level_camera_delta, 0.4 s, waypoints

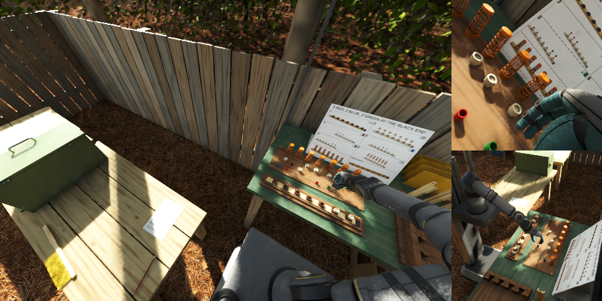R 527 656 332, 3 100 4, 43 -5 90, 28, tips 12 19 104, 20 60 105, 5 60 105. Base. Camera 726, 0 77 64, 100 0 0

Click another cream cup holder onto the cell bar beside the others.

R524527571500492502501t500500500i500500500m500500500 B500500500
